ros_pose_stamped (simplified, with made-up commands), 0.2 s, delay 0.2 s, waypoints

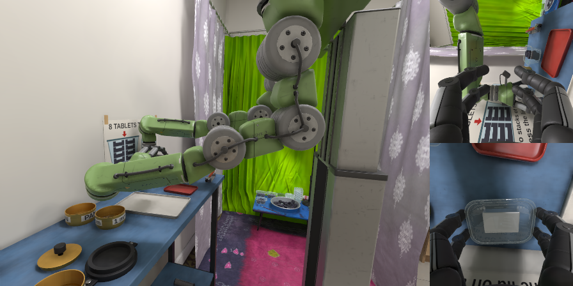R 622 -75 23, 0 0 -100, -12 99 0, 104, tips 18 -61 147, 18 59 147, -18 60 147, -18 -60 147. L 488 60 164, 0 -100 0, 0 0 -100, 39, tips 18 27 147, 18 -27 147, -18 -27 147, -18 27 146. Base. Camera 99 698 338, 27 -95 -15, -96 -28 3
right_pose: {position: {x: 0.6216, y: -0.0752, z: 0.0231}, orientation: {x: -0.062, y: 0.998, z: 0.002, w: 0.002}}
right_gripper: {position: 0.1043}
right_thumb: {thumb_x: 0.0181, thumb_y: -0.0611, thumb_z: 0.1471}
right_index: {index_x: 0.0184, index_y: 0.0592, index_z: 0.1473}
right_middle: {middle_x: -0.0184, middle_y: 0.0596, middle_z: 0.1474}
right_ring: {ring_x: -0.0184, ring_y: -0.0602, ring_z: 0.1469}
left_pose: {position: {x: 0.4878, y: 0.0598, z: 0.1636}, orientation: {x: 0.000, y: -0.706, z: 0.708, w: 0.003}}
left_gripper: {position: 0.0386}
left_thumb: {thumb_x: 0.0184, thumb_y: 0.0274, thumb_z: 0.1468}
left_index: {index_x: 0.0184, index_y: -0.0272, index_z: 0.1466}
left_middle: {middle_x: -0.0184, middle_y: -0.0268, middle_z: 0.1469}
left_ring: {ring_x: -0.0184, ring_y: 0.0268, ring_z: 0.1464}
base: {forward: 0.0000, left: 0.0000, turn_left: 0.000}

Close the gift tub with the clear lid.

right_pose: {position: {x: 0.6206, y: -0.0762, z: 0.0445}, orientation: {x: -0.066, y: 0.998, z: -0.001, w: 0.000}}
right_gripper: {position: 0.0893}
right_thumb: {thumb_x: 0.0181, thumb_y: -0.0559, thumb_z: 0.1473}
right_index: {index_x: 0.0184, index_y: 0.0498, index_z: 0.1480}
right_middle: {middle_x: -0.0184, middle_y: 0.0514, middle_z: 0.1482}
right_ring: {ring_x: -0.0184, ring_y: -0.0500, ring_z: 0.1478}
left_pose: {position: {x: 0.4879, y: 0.0597, z: 0.1636}, orientation: {x: -0.003, y: -0.709, z: 0.705, w: 0.003}}
left_gripper: {position: 0.0389}
left_thumb: {thumb_x: 0.0184, thumb_y: 0.0272, thumb_z: 0.1464}
left_index: {index_x: 0.0184, index_y: -0.0270, index_z: 0.1460}
left_middle: {middle_x: -0.0184, middle_y: -0.0267, middle_z: 0.1470}
left_ring: {ring_x: -0.0184, ring_y: 0.0269, ring_z: 0.1463}
base: {forward: 0.0002, left: -0.0005, turn_left: 0.000}
